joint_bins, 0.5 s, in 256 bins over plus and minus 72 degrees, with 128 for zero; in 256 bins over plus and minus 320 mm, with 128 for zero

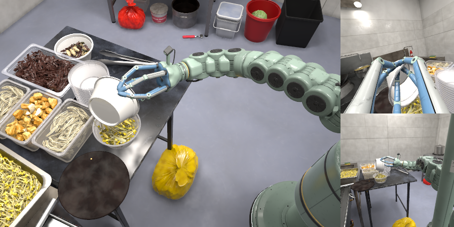R joints -63 27 20 9 99 28 37, 422 690 261, -23 96 16, 35 24 -91, 0, tips 0 -2 191, 6 -2 191, 5 6 190, -5 7 191, -6 -2 194. Torso joints 23. Camera -115 715 905, 53 -18 -83, -31 -95 1

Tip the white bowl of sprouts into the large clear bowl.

138 119 123 131 74 120 117 82 128 128 128 128 128 128 128 128 128 128 128 128 128 128 128 128
